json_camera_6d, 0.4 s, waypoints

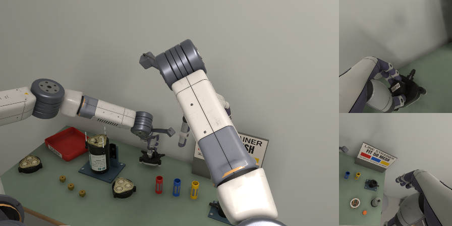R 67 42 717, -6 86 52, 67 -35 66, 96, tips 15 -12 123, 21 106 124, 4 106 125, -13 107 122, -28 104 102. L -72 156 1266, -7 86 51, -21 49 -85, 26, tips 16 -25 124, 24 -67 125, 5 -66 125, -10 -42 56, -22 -41 51. Camera 875, 6 -85 -52
{"right": {"position": [0.067, 0.042, 0.717], "rotation": [-0.743, -0.382, 0.550, 0.667, -0.351, 0.657], "gripper": 0.096, "thumb": [0.015, -0.012, 0.123], "index": [0.021, 0.106, 0.124], "middle": [0.004, 0.106, 0.125], "ring": [-0.013, 0.107, 0.122], "little": [-0.028, 0.104, 0.102]}, "left": {"position": [-0.072, 0.156, 1.266], "rotation": [0.975, 0.168, -0.148, -0.213, 0.487, -0.847], "gripper": 0.026, "thumb": [0.016, -0.025, 0.124], "index": [0.024, -0.067, 0.125], "middle": [0.005, -0.066, 0.125], "ring": [-0.010, -0.042, 0.056], "little": [-0.022, -0.041, 0.051]}}

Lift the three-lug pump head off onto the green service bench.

{"right": {"position": [0.067, 0.042, 0.716], "rotation": [-0.743, -0.383, 0.549, 0.667, -0.351, 0.657], "gripper": 0.096, "thumb": [0.015, -0.012, 0.123], "index": [0.021, 0.106, 0.124], "middle": [0.004, 0.106, 0.125], "ring": [-0.013, 0.107, 0.122], "little": [-0.028, 0.104, 0.102]}, "left": {"position": [-0.075, 0.187, 1.285], "rotation": [0.976, 0.167, -0.138, -0.204, 0.497, -0.843], "gripper": 0.012, "thumb": [0.016, -0.030, 0.123], "index": [0.023, -0.064, 0.124], "middle": [0.005, -0.063, 0.124], "ring": [-0.010, -0.042, 0.056], "little": [-0.022, -0.042, 0.051]}}
